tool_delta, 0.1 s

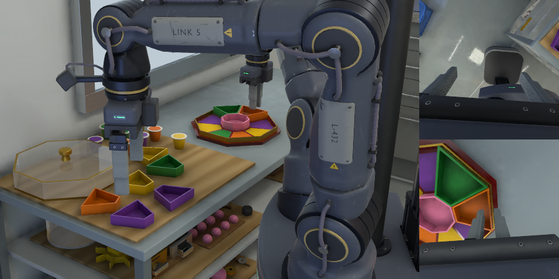R 144 657 1821, 0 100 0, 57 0 82, 16. L -116 440 917, 0 100 0, 7 0 100, 110. Base. Camera 705, 1 39 92, 100 -2 0

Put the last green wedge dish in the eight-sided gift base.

R499471485500500497503 L500500500500500500500 B500500500
